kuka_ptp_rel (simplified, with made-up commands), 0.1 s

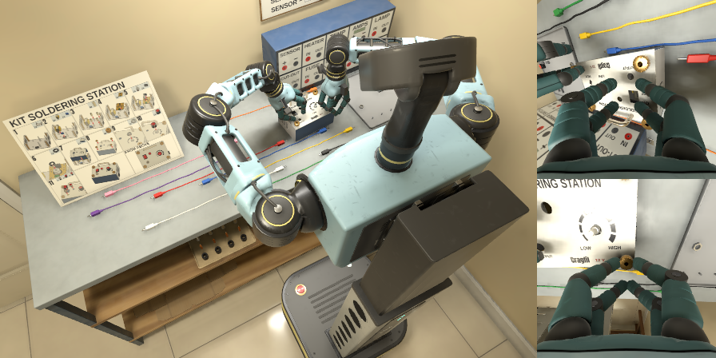R joints 83 42 -89 97 88 -91 140, 470 -168 89, -8 -1 -100, 8 -100 0, 13, tips 19 -14 131, 19 15 131, -19 7 131, -19 -5 131. L joints 100 13 -119 73 -44 49 122, 519 -49 93, -6 -50 -87, 10 86 -50, 23, tips 19 19 131, 19 -20 131, -19 -19 131, -19 19 131. Torso joints 662. Base. Camera -211 353 963, 51 -20 -84, -43 -90 -5

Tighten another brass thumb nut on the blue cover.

R: PTP_REL {A1 0.04, A2 0.05, A3 -0.01, A4 0.19, A5 -0.39, A6 -0.17, A7 -3.50}
R: GRIP(17.1)
R: SET_thumb({thumb_x 0.0, thumb_y -1.7, thumb_z 0.2})
R: SET_index({index_x 0.0, index_y 3.0, index_z 0.0})
R: SET_middle({middle_x 0.0, middle_y 2.3, middle_z 0.2})
R: SET_ring({ring_x 0.0, ring_y -2.3, ring_z 0.2})
L: GRIP(41.9)
